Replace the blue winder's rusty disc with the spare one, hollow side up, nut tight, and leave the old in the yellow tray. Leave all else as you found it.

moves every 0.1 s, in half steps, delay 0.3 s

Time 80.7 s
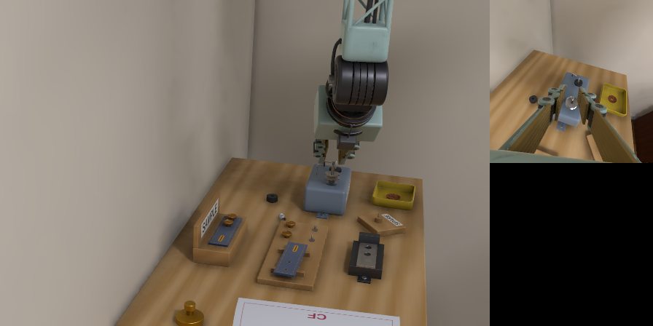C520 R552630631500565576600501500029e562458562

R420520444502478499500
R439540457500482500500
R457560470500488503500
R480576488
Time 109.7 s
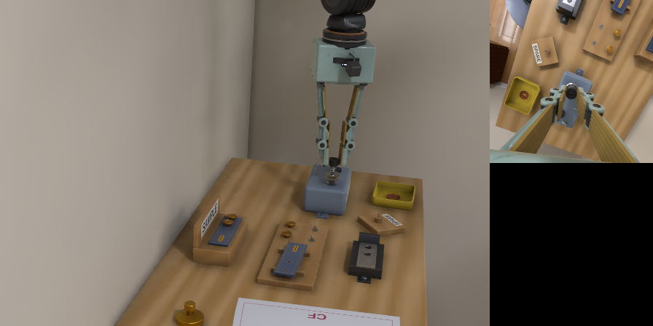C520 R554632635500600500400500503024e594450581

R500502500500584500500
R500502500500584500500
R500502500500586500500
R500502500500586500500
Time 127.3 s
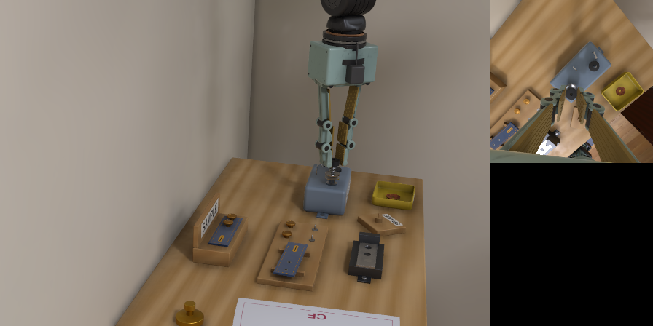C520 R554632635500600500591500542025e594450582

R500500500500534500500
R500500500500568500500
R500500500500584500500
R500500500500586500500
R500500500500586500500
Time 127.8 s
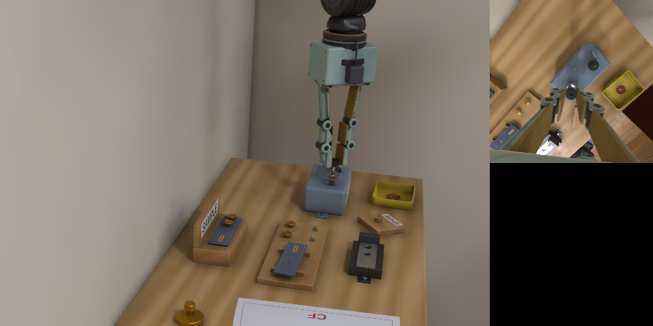C520 R554632635500600500594500534025e594450582

R500500500500584500500
R500500500500584500500
R500500500500584500500
R500500500500584500500
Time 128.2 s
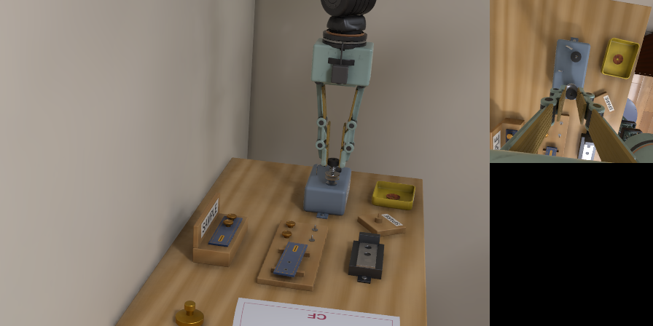C520 R554632635500600500596500472025e594450582

R500500500500586500500
R500500500500586500500
R500500500500584500500
R500500500500584500500
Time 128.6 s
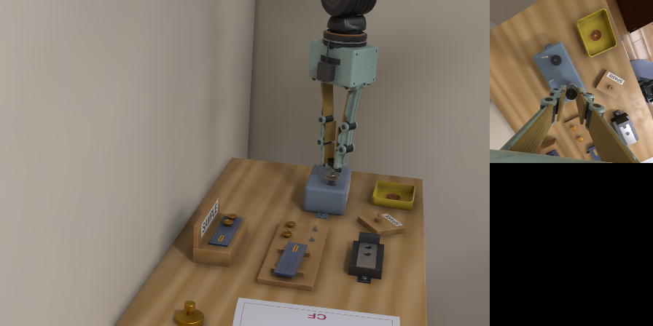C520 R554632635500600500562500422025e594450582

R500500500500584500500
R498500501500584500500
R498500501500586500500
R498500501500586500500
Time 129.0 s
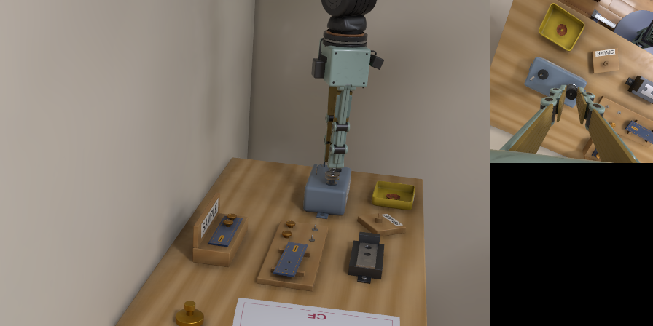C520 R554633635500600500504500400025e594450582

R498500501500584500500
R498500501500584500500
R498500501500586500500
R498500501500586500500
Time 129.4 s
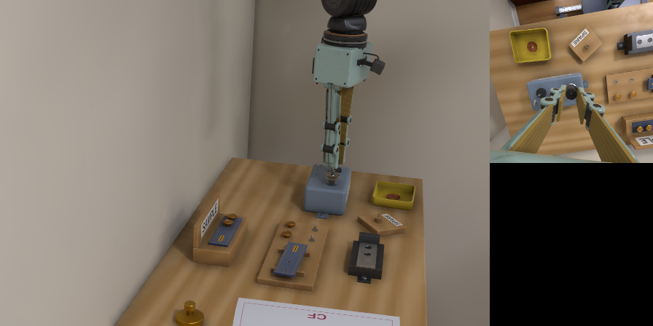C520 R554633635500600500445500417025e594450582

R498500501500584500500
R498500501500584500500
R498500501500586500500
R498500501500584500500
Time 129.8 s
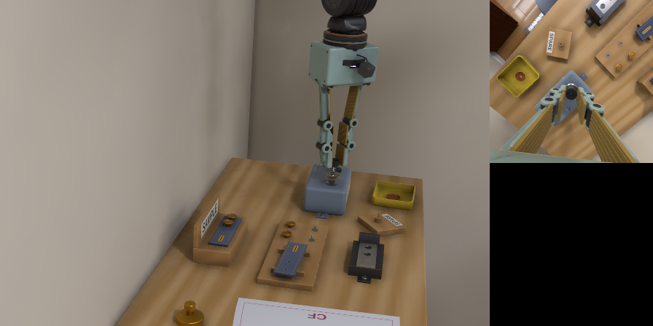C520 R554633635500600500406500465025e594450582

R500500500500584500500
R500500500500584500500
R500500500500584500500
R500500500500584500500
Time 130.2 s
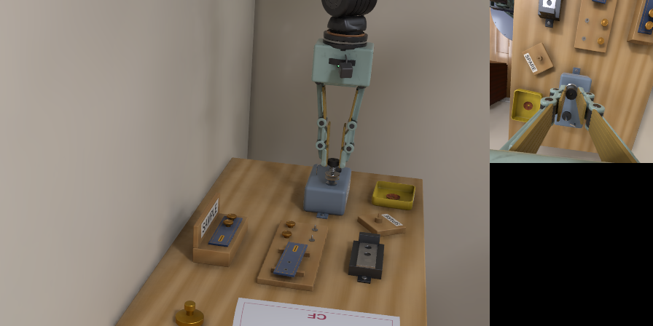C520 R554633635500600500403500526025e594450582

R500500500500586500500
R500500500500586500500
R500500500500586500500
R500500500500584500500
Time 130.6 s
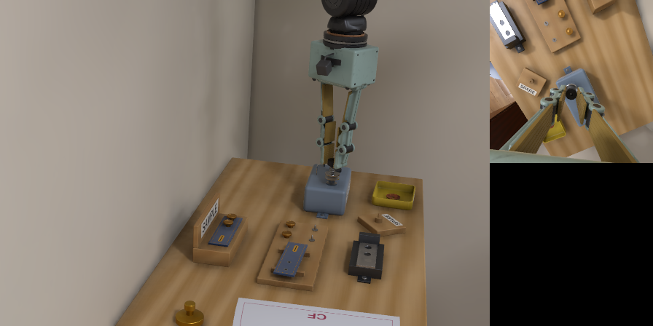C520 R554633635500600500436500577025e594450582

R500500500500584500500
R500500500500584500500
R500500500500584500500
R500500500498586501500
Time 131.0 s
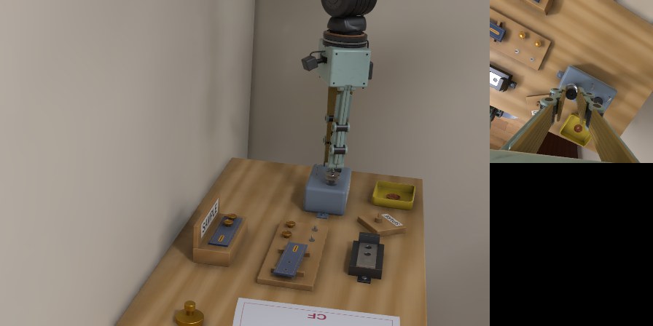C520 R554633635500600501494499600025e594450582

R500500500498568501500
R500500500498532501500
R500500500498508501500
hold
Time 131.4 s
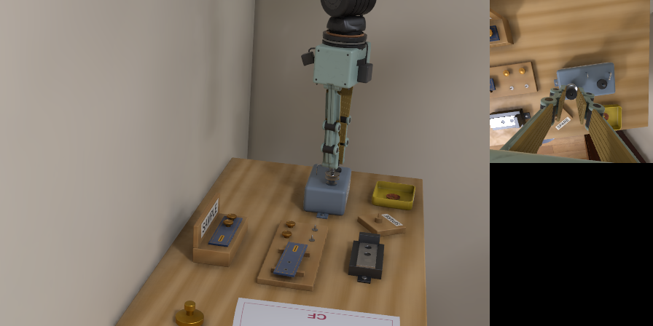C520 R554633635500600501553500585025e594450582

hold
R500500500498500501510
R500500500498500501509
hold
hold
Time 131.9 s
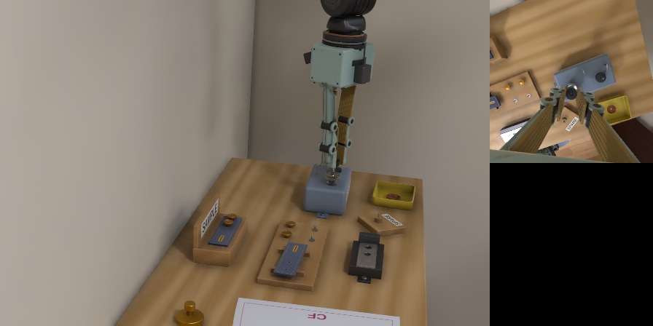C520 R554633635500600500565500576025e594450582

R500500500500482500500
R500500500500448500500
R500500500500424500500
R500500500500418500500
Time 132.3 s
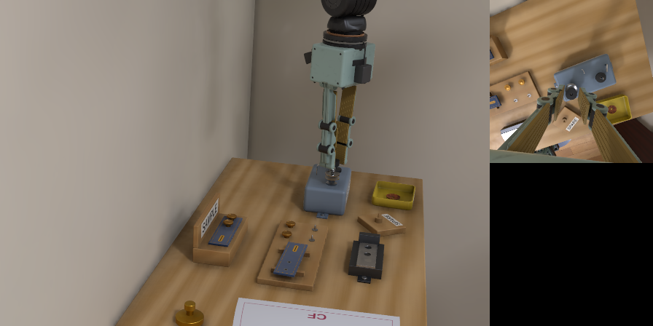C520 R554633635500600500564500577034e594450582

R500500500500416500500
R500500500500416500500
R500500500500416500500
R500500500500416500500
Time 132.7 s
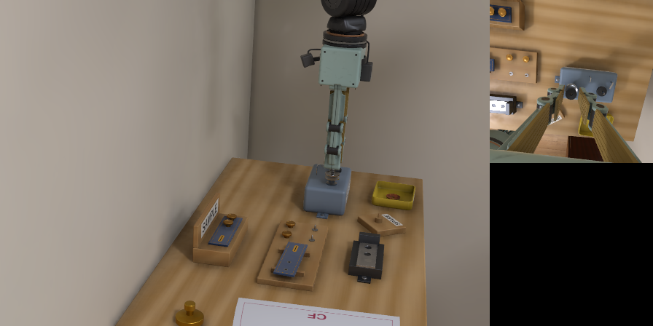C520 R554633635500600500516500599034e594450582

R500500500500416500500
R500500500500416500500
R500500500500418500500
R500498500500418500500
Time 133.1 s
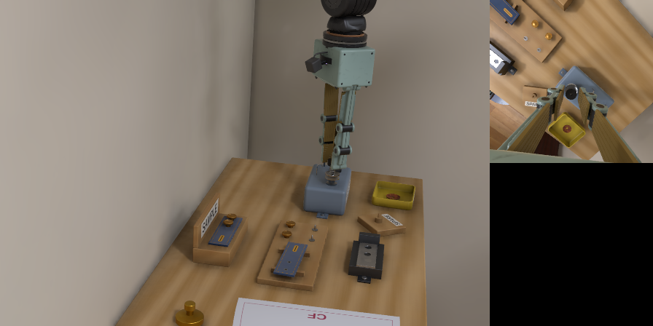C520 R554633635500600500456500590034e594450582

R500498500500416500500
R500500500500416500500
R500500500500416500500
R500500500500416500500
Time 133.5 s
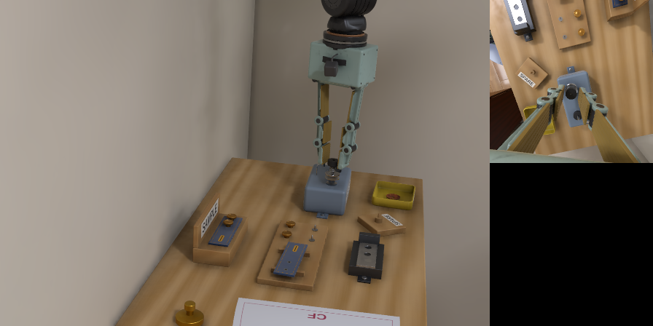C520 R554632635500600500412500548034e594450582

R500500500500416500500
R500500500500416500500
R500500500500416500500
R500498500500438500500
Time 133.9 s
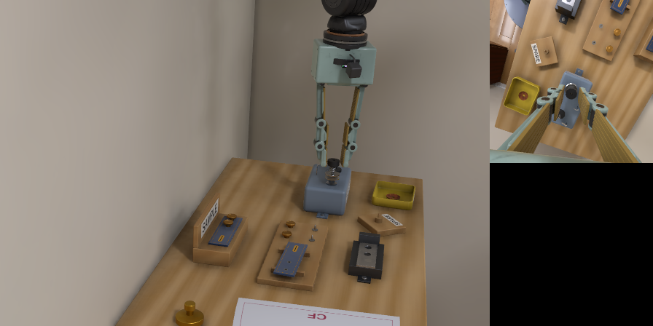C520 R554632635500600500401500488034e594450582

R500500500500472500500
hold
R500500500500500500484
R500500500
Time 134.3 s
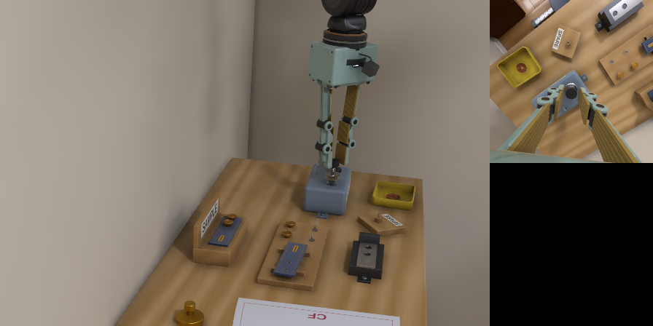C520 R554632635500600500419500441034e594450582

hold
hold
hold
hold
hold
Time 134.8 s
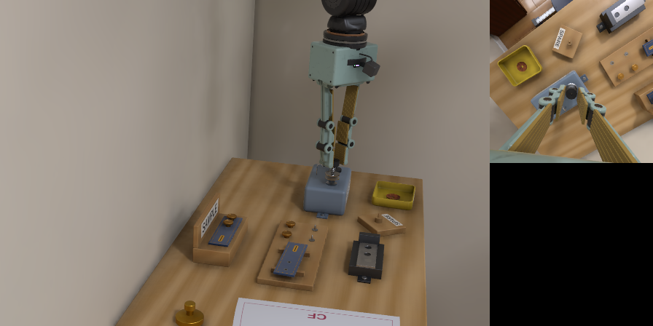C520 R554632635500600500419500441025e594450582

R500500500500500500490
hold
hold
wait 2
R500500500500536500500
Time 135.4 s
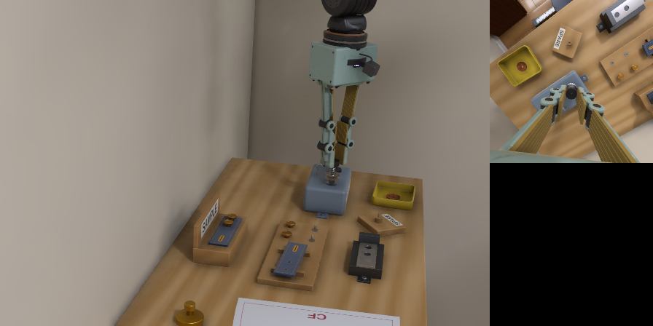C520 R554632635500600500419500441024e594450582

R500500500500570500500
R500500500500586500500
R500500500500584500500
R500500500500584500500
R500500500500584500500
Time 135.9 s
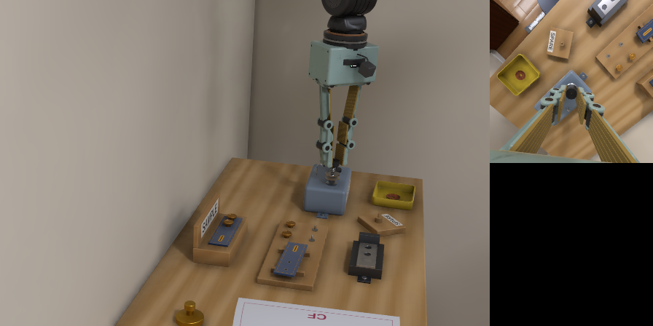C520 R554632635500600500407500463024e594450582

R500500500500586500500
R500500500499586498500
R500500500499586498500
R500500500500584500500
